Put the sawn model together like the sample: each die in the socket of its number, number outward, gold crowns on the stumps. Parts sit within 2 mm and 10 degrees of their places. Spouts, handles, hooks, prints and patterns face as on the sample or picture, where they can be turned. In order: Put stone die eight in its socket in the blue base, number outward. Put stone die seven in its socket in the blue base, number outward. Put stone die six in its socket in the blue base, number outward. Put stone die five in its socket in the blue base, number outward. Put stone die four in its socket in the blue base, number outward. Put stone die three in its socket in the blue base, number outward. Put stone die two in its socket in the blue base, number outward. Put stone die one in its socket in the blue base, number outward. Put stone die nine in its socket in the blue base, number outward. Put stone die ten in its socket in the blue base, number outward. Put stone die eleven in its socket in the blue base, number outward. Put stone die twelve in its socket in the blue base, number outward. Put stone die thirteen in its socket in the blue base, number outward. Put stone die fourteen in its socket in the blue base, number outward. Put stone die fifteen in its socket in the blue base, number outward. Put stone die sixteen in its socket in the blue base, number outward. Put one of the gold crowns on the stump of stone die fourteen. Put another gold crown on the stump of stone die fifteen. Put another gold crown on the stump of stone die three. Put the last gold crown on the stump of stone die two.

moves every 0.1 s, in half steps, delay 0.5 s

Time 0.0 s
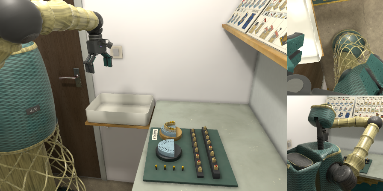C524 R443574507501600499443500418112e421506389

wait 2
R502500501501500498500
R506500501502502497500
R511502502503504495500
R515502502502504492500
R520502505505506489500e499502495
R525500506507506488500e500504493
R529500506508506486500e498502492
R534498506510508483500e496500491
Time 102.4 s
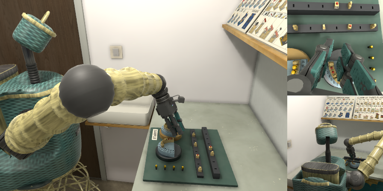C524 R537630452543589486470499405019e468544354

R530500535503422499500e517558475
R530502532503424499500e524562487
R530504532503426499500e529564494
R531510533503426499500e538568507
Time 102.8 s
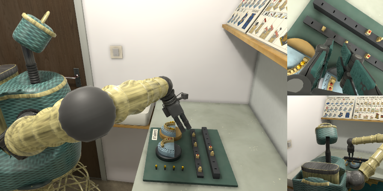C524 R545630460544589513530499405019e469554347

R533516534503426499500e545570518
R533530534503432499500e549572527
R529544529504442498500e543566529
R517554518501462498500e530550520
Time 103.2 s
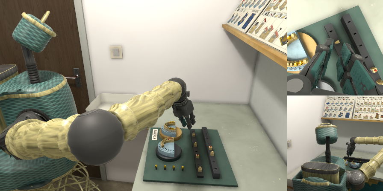C524 R552631467530589534576499435019e474566344

R506556509501482498500e518542509
R500544504501494498500
R500528500
R500510500
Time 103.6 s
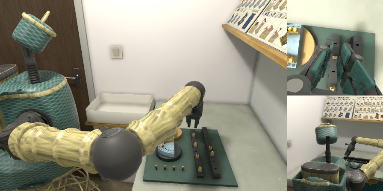C524 R559637473510588546598500479019e484581349

hold
hold
R500500500500500500481
R499502502
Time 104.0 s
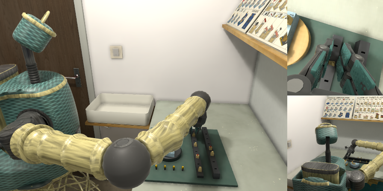C524 R560647474506588547599499488019e486587350

R499502502
hold
hold
hold
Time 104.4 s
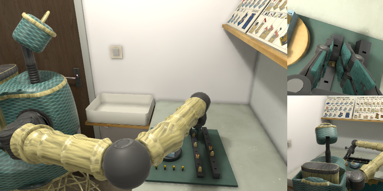C524 R560647474506588547599499488016e486587350

R500494500
R500484500
R500468500500502500500
R497454498498508499500
R487442490498526499500e478456486
R479438480500548500500e461442472
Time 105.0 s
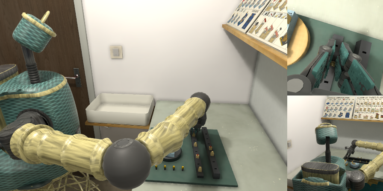C524 R560647475506588547599499488012e486587350

R471448471500564500500e452428471
R468464464499570502500e448424473
R467478466499572502500e454428484
R468486464499572502500e459432494
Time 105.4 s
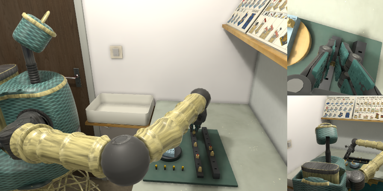C524 R559640474509588546599499483012e483580349

R468492464499574502500e466434505
R468496464499576502500e473440514
R466498463497578501500e479442523
R465500462497580501500e485444528
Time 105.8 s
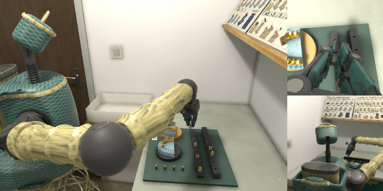C524 R553630467529588538580499440012e473565343

R463498461498582499500e490446536
R458500461500582500500e492450540
R454500460499580502500e494456536
R453500458499578502500e496460537
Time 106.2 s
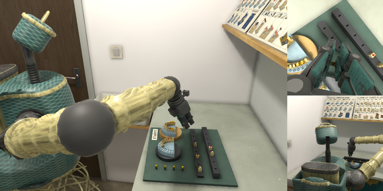C524 R546628459544588517537500407012e466552345

R449502457497572501500e493466531
R446500458499566502500e490472520
R449506460499554502500e490482508
R455516466499538502500e493492500
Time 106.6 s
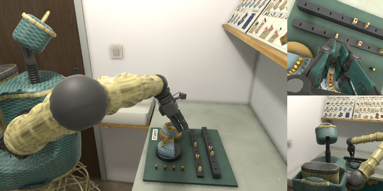C524 R537628451547588490478501403012e464542351

R469522479499522502500e498500499
R485522491e504504500
R494516499499502502500e506506501
hold
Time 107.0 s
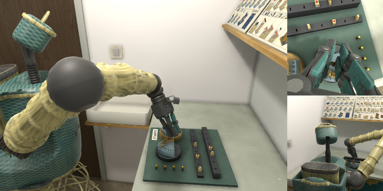C524 R527628441537588469433502426012e461536355

hold
hold
R500512500
R500524500
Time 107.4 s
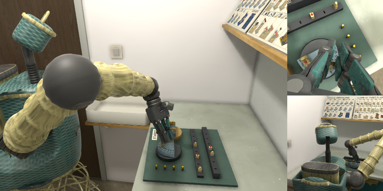C524 R521632437531588464423501436012e462536355

R499522502
R498512503
R499508502
R500508500
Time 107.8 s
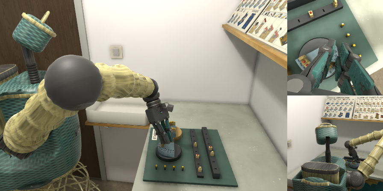C524 R521633437531588464423501436012e462537355

hold
hold
hold
R500512500
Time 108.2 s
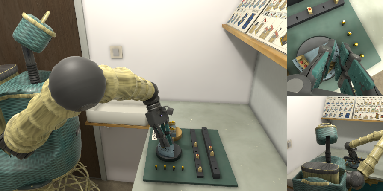C524 R521637438531588464423501436012e463537356

R500520500e512514500
R500516500e508512498
R500510500501498503500e505506499
R500506500e503502499
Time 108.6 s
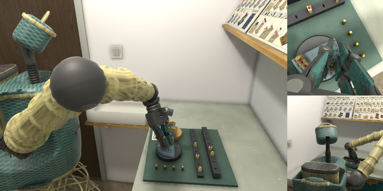C524 R521638437531588464423501436012e464538356

R500502500e500502500
R500502500500500500500
hold
hold
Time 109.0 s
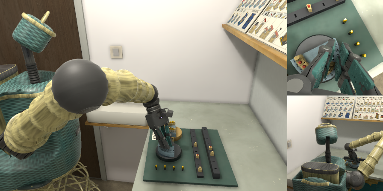C524 R521639437531588464424501436012e465539356

R500502500500500500510
R500502500500500500507
hold
hold
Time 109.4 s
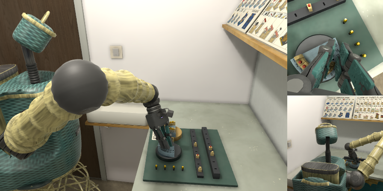C524 R521639437531588464424500435012e464539355

R499494502
R499486502
R502474501
R505464499500498500500
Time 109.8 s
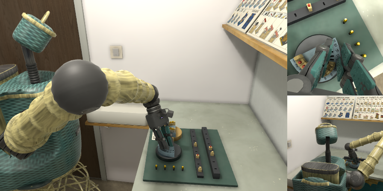C524 R521640437531588464424500435019e464539355

R523464497500484500500e486498484
R550472495500464500500e489518468
R570484493500444500500e490532454
R570494493500430500500e488542443
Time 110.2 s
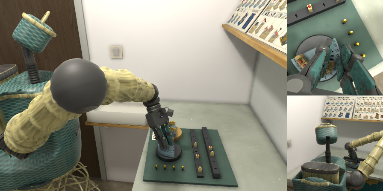C524 R521637437531588464424500435019e463538355

R561500495500424500500e483548436
R557500499501420498500e481554435
R551500501503420499500e482556437
R547500500503422499500e485556444
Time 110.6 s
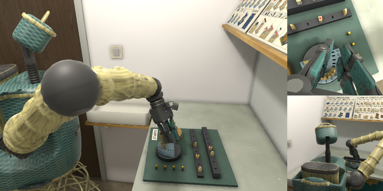C524 R531631436538588473442500419019e460540349

R542500500501424498500e490556452
R537500501501428498500e494554459
R537500501501430498500e501554468
R538500500500430500500e507554476
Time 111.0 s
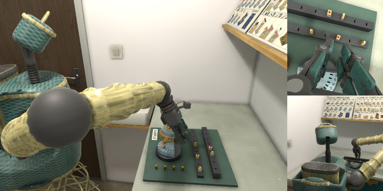C524 R543630436546589498496500400019e457551336

R536500499502430501500e514554485
R538498500503432499500e521552492
R539500498501432498500e531552503
R543504495501432498500e539552512
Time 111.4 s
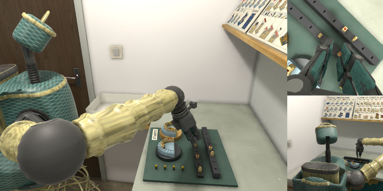C524 R551630436541588522548499412019e456562328

R548516494501434498500e547550524
R549528492501442498500e548544529
R534544495501462498500e535542519
R517550499501482498500
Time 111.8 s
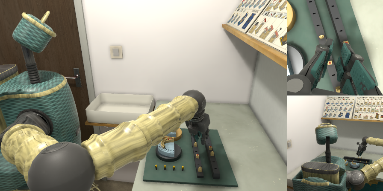C524 R560630435525589539584500446019e461573326

R504542498
R500526500
R499512502498500499500
hold
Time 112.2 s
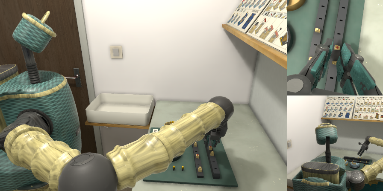C524 R569637433508588546599500484019e470583331

hold
R499500502500500500481
R499502502
hold
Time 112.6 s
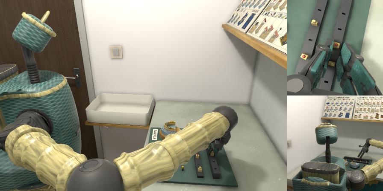C524 R570643433507588546599499487019e471586331

R500502500
hold
hold
R500492500
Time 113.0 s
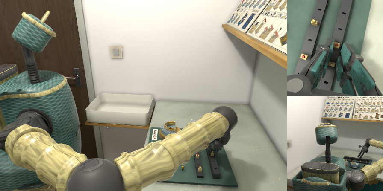C524 R570643433507588546599499487012e471586332

R499482502
R496464502500504500500
R493452503500510500500
R478446505500530500500e473468483
R461448507499550502500e456458473
R452460506500562500500e450448474
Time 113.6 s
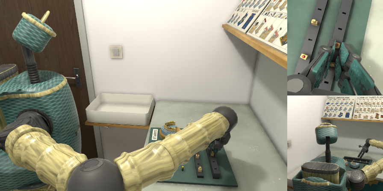C524 R570642433507588546599499487012e471585332

R454478507500566500500e454444484
R456492506499568502500e462442493
R460498504499568502500e470442503
R461498502499568502500e478444510
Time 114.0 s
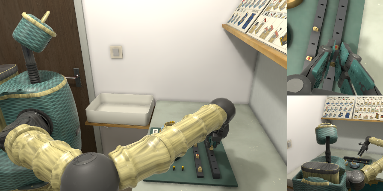C524 R567633434514588545596500471012e465578328

R461498502499570502500e484444518
R460498501499570502500e491442527
R458500500500572500500e497442536
R455500501498574499500e505442543
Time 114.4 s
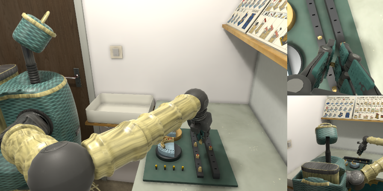C524 R557628435534588533571500429012e457566326

R451500500499576502500e509442550
R445500502499578502500e511442558
R438500502499576502500e512446561
R434500504499570502500e511450558
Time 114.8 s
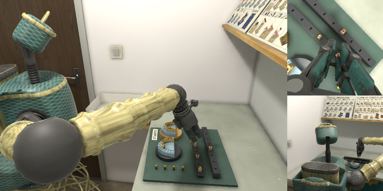C524 R548628435545588513527500404012e454554331

R436506505499558502500e512462549
R444516508499540502500e510476537
R462524505499524502500e510490522
R482524503e512502512
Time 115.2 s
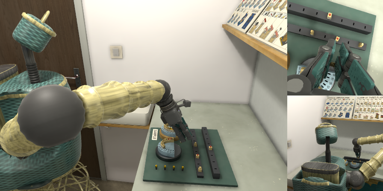C524 R537628435546588487471501404012e456542342

R495518501
hold
hold
hold
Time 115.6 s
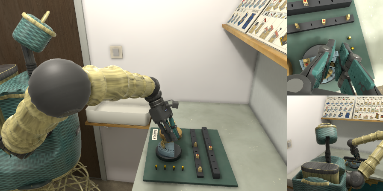C524 R524630436538588471439501421012e458536350

R499512502503500499500
R499522502504500498500
R500520500
R499510502
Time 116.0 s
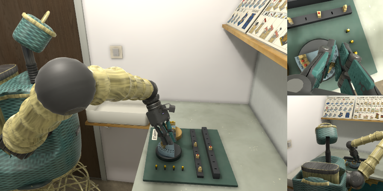C524 R523633436537588470437500423012e459537351

R499508502
R499508502
hold
hold
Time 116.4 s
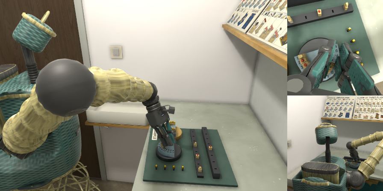C524 R523636436538588471437502423012e460538350

R500516500
R500526500e513516498
R500524500e511514497
R500516500
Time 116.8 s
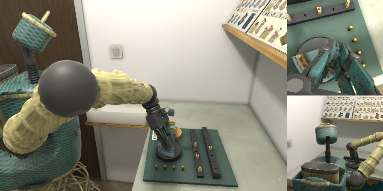C524 R523638436538588471437502423012e460538351

R500508500
R500502500
R500500500
hold
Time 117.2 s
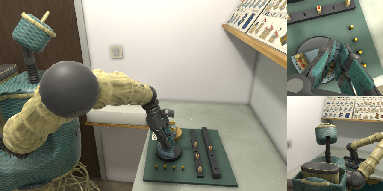C524 R523640436538588471437502423012e461540351

hold
R500500500500500500510
R500500500500500500507
hold
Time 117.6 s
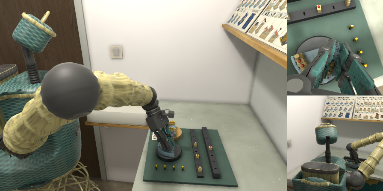C524 R523640436538588472437502423012e461539351

hold
R500494500
R500486500
R502474501
R507462504500502500500
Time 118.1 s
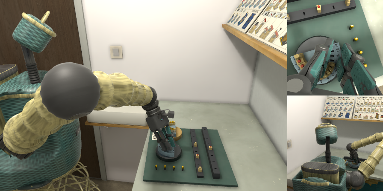C524 R523640436538588472437502423019e461539351

R526460511500514500500e504486521
R556470520499532502500e533490553
R578486526499550502500e555492583
R579496527497564501500e560494597
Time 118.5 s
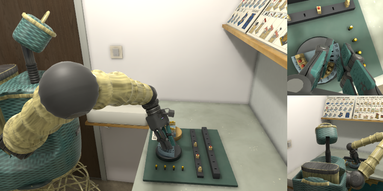C524 R523637436538588472437502423019e460538350

R570502524497570501500e560504597
R568504523498570499500e557512591
R569516525500566500500e557524586
R566532526500560500500e558536578
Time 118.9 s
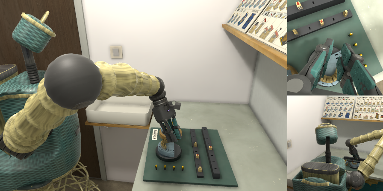C524 R534630440530589464421502439019e465535361

R551548520498546499500e551542559
R529560510498526499500e538540535
R510558503499510497500e524532515
R502542501501502498500
